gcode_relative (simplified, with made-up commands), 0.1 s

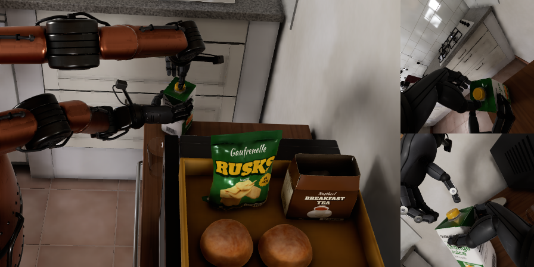R 554 350 1024, 55 84 -6, 84 -54 4, 58, tips 17 3 105, 17 74 105, 2 73 105, -10 73 102. L 554 358 1081, 0 -1 -100, 13 -99 2, 40, tips 12 -13 105, 17 -65 105, 3 -65 105, -11 -65 102. Camera 463 -847 2019, 10 73 -68, 99 -5 9

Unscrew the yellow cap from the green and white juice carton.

T1 G91 G1 X0.0 Y0.0 Z0.0 A0.0 B0.0 C0.0 S43.5
T1 M100 (ring) -0.5 -1.0 -0.3
T2 G91 G1 X0.0 Y0.0 Z0.0 A0.2 B0.0 C-10.4 S39.0
